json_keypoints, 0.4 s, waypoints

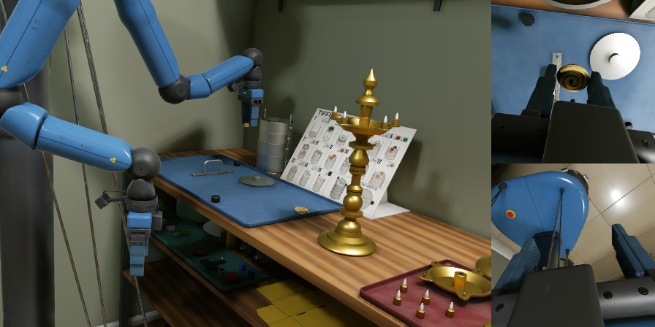R 190 -216 815, 0 0 -100, 0 -100 0, 94. L 501 474 1038, 5 4 -100, 43 -90 -2, 42. Base. Camera 281 -1242 1308, 12 96 -24, 99 -11 8
{"right": {"points": [189.8, -215.5, 935.1, 189.5, -159.1, 814.9, 189.5, -273.1, 815.4]}, "left": {"points": [494.6, 469.3, 1157.8, 513.9, 446.5, 1037.5, 487.5, 502.4, 1038.6]}, "base": [0.0, 0.0, 0.000]}

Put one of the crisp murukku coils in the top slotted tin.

{"right": {"points": [190.0, -216.0, 935.0, 189.7, -159.5, 814.7, 189.7, -273.5, 815.2]}, "left": {"points": [577.2, 535.9, 1191.2, 585.0, 506.2, 1071.4, 555.6, 558.7, 1071.6]}, "base": [0.1, 0.0, 0.000]}
